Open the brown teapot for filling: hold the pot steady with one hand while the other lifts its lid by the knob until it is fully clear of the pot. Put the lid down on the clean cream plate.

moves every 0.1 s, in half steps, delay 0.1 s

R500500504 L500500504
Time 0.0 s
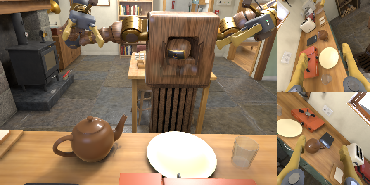C527 R455534408523545414412472462100e412552513 L567534402413548487502530595100e669492466

R500502500502500499500 L491504504502498499500
R499514494505502498500 L473516503504494498500
R502528484510504498500 L446532502505490498500
R503540477514506498490 L424548502509484496490
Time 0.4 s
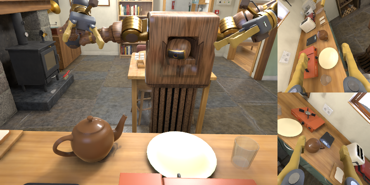C527 R455535407522547414412473462100e412552513 L565536402414549486501529596100e668491465

R503548472518506496500 L407560498511480495500
R504554470523506496489 L396568499513476494489
R503554468524508496500 L389572497515472493500
R504554470524508496490 L385574499516470493490
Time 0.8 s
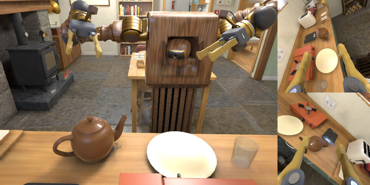C527 R455543401521555419410479462079e411547510 L550546401417553480491522597080e656486456

R504554470524508496500 L385576497518468492500
R505552472524508496490 L385578497518468492490
R505550472524510496500 L386578495518468492500
R505550472524510496500 L386578495518468492500
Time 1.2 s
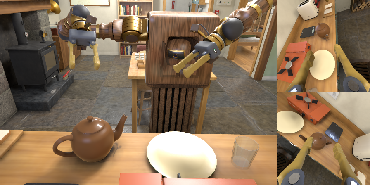C527 R456552396519565427408486464060e410541504 L531558400424559472475513596061e634482445

R504540479520508495500 L408564496515474493500
L441540500e420534464
R502510499 Le476538467
L493502503501496502500e509542465
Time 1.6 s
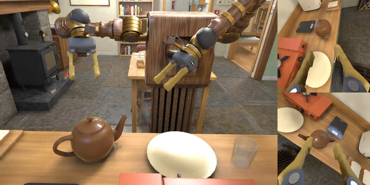C527 R456559392517572433406492467060e410535497 L518568399431564468464507593061e612483439

Le520542467
L499500503e524546465
L498502505500500500500e526552464
Le529560463
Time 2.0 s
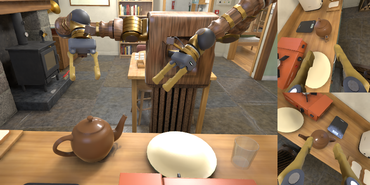C527 R457559392517572433406492467060e410535497 L517568399431564467463507592061e616488435

R502498504500500500490 L497506508502500499490e526570460
R502514495506502499500 L470526502505492498500e485572456
R503532483514504498500 L437552496511484495500e430572457
R505550472521506497500 L408574491515478493500
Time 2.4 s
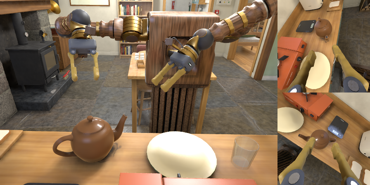C527 R457560391517573434406493467050e411535497 L515570399432565466461506592051e621498429

R505558467524508496500 L398584489515476493500
R508556468520508495500 L405580488511480495500
R510548474514506498500 L420572488507484497500
R509538481 L438560489
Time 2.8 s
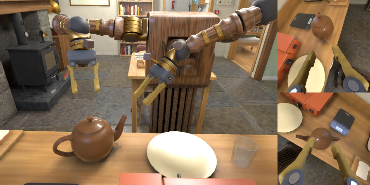C527 R458569385516580443404498471050e412529488 L499583396438570464450500587051e603508424

R507528486 L454546490502496499500
R505518491502500499500 L473530494
hold
hold
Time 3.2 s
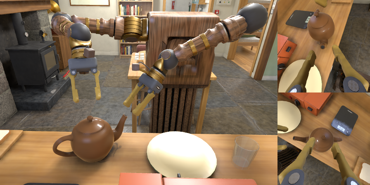C527 R459574382516582445404500471050e413527483 L492590393440571463448500585051e592515424

hold
hold
hold
hold
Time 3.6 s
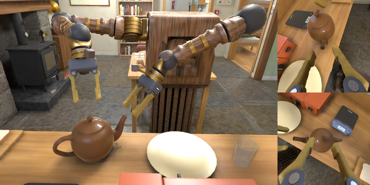C527 R459574382516582445404500471050e413527483 L492590393439571463448500585051e592515424

R500496509
L504502509
hold
hold
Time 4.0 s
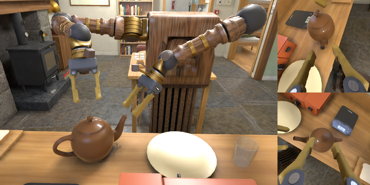C527 R459574382516582445404500471050e413527483 L492590393439571463448500585051e592516424

hold
R503512497 L491516500
R505524487 L481530491
R507540477 L468544484
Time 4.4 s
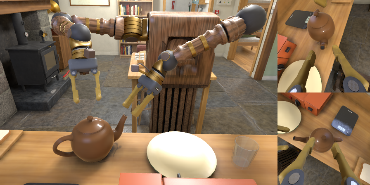C527 R459575382516582445404500471050e413527483 L491591393439571463448500585051e592516424

R509548472 L464548479
R509548472 L466546483
R509542476500500500490 L473538488499500498486
R507534481 L480528496
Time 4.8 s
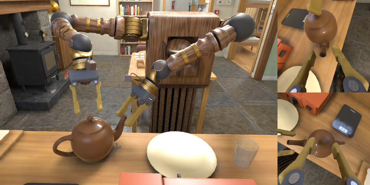C527 R460582376516582445404500471050e415526478 L485598389440571464448499585051e585522424

R506526489500500500460 L489518500499500498460
R504516494500500500460 L495510504500500500463
R502508499
L501504508
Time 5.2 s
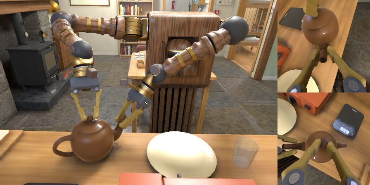C527 R461586374516582445404500471018e417525473 L483601387440571464448500585022e581525425

hold
hold
R499492503
R499476503
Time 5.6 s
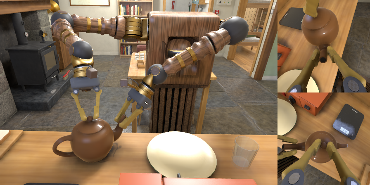C527 R461586374516582445404500471018e417525473 L482601387440571464448500585021e580525426

R499452503
R500432504
R501426506
R501432506
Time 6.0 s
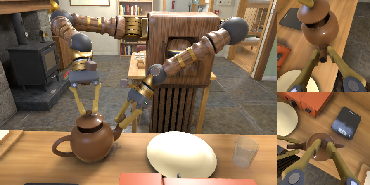C527 R461579373516582445404500471018e417524474 L482601387440571464448500585021e581525425

R500450504
R500466504
hold
hold
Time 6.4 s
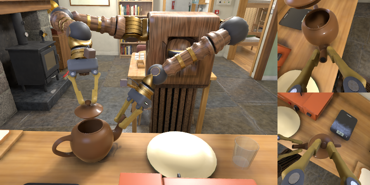C527 R461571374516582445404500471018e417521475 L482601387440571464448500585021e580525425

hold
hold
L504504509500500500540
R500498504 L505504511500500500540
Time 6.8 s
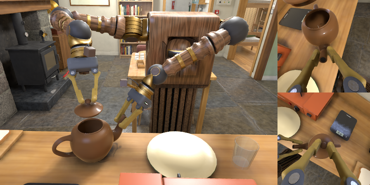C527 R462571374516582445404500471018e417521475 L482601387440571464448500585021e581525425

L505502511499500498540
L507500510499500498532
hold
hold
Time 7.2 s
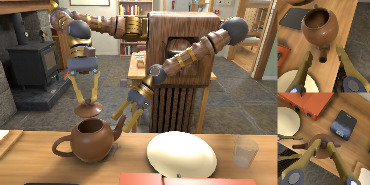C527 R462571373516582445404500471018e417521475 L482601387440571463448500586070e580525425

L507498510
L519484518
L535466528
L555444539
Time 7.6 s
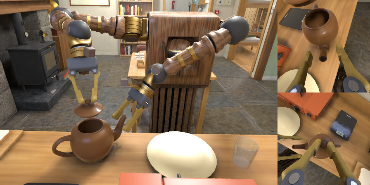C527 R461571373516582445404500471018e417521475 L483600388440571463448500586070e581524425

R502498505 L573430546
R521498504 L588420548500498500500
R546498504 L598418548502496499500
R575500501 L606420544502494499500
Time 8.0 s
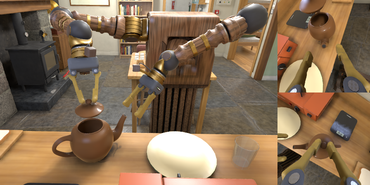C527 R463571373516582445404500471018e417521474 L494588393440570462448501585070e592515424

R597502502e545474420 L614426538502490499500
R615504501500498500500 L620434532502488499500
R628506501 L627442524502486499500
R634512501 L631448518502486499500
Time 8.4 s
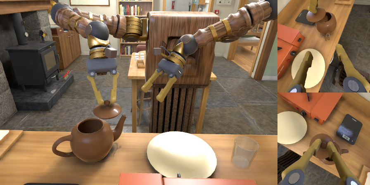C527 R478571372516582445404500471018e421517467 L513576398441570460443500582070e610504426

R636516500 L634454514502484499500
R636524500497498499500 L636460509501484497500
R633530499 L639466505501484497500
R630540501499496498500 L639468501501484497500
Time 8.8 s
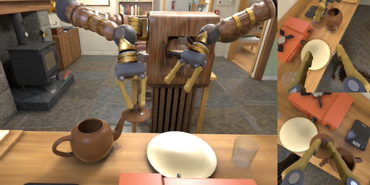C527 R500574371516582445404499471018e432511453 L534568399445570455436500577070e630497432

R627548500 L638470499502484499500
R621560500 L629474499502486499500
R613572502500498500500e603548416 L618478499502488499500
R597588502e598562425 L598484499502490499500
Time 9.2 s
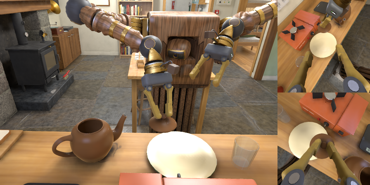C527 R520583370518582446405500469018e447511440 L556563398449570451430500572070e650494443

R582602502e587578434 L574488499
R559604504e569580449 L547494501
R539598504e555574462 L523496503499498498500
R520584504 L506498504499498498500
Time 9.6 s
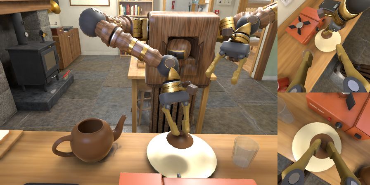C527 R534599370518582446405500469018e459519430 L568561397450570449428499570070e661495452

R509568505
R502546505 L500500504
R500530504
hold
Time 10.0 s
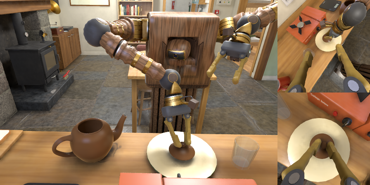C527 R536609369518582446405500469018e463527427 L568561397451570449428500569070e662495453

hold
hold
hold
hold
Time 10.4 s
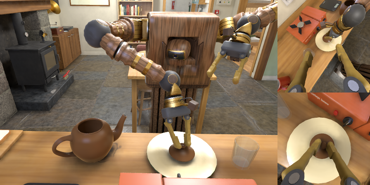C527 R536610369518582445405500469018e464528427 L568561397451570449428500569070e662495453

hold
L498500505
hold
hold
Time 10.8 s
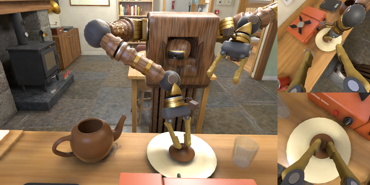C527 R536610369518582445405500469018e464528427 L568561397451571449427500569070e662495453

R498506505500498500540 L497500503
R498506505500498500540
R500502504500500500540
R500498504500500500535 L498500505
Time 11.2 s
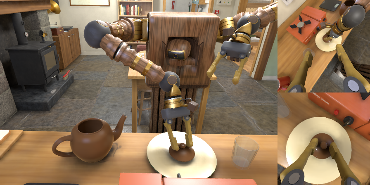C527 R536611369519582446405500468044e463529427 L568561397451571449428500569070e662495453

hold
hold
R497492508
R497480512
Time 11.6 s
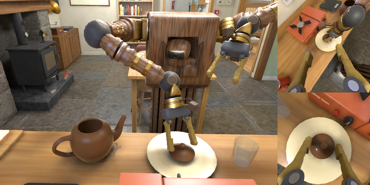C527 R536610369519582446405500468070e463529427 L568561397451571449428500569070e662495453

R494458520
R492436530
R486416542
R484404551
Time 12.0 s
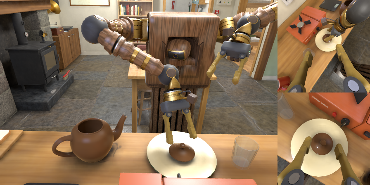C527 R535604372519582445405500468070e461525428 L568561397451571449428500569070e662495453

R484402556
R484410556
R484424551
R486442542501500502500
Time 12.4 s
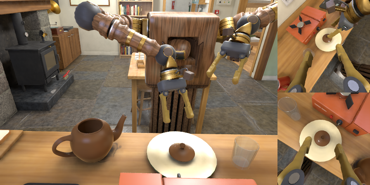C527 R532588380519582445405500468070e456515433 L568561397451571449428500569070e662495453

R492460530
R496478520
hold
hold
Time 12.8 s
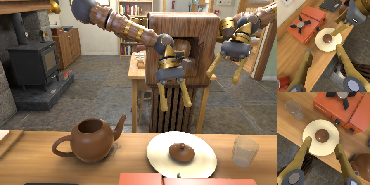C527 R531582384518582445405500468070e453509437 L568561397451571449428500569070e662495453

hold
hold
hold
hold
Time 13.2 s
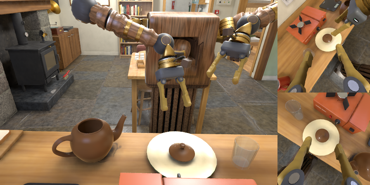C527 R531582384518582446405500468070e453509437 L568561397451571449428500569070e662495453

hold
hold
hold
hold
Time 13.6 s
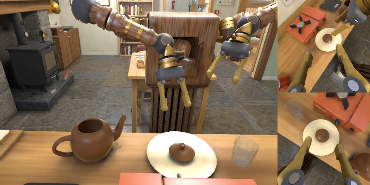C527 R531582384518582446405500468070e453509437 L568561397451571449428500569070e662495453

hold
hold
hold
hold
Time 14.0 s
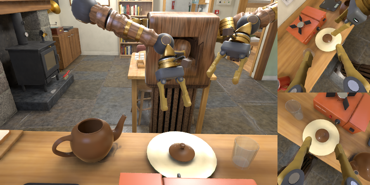C527 R531582384518582446405500468070e453509437 L568561397451571449428500569070e662495453

hold
hold
hold
hold
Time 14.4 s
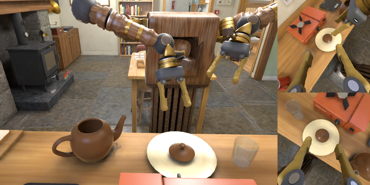C527 R531582384518582446405500468070e453509437 L568561397451571449428500569070e662495453

done
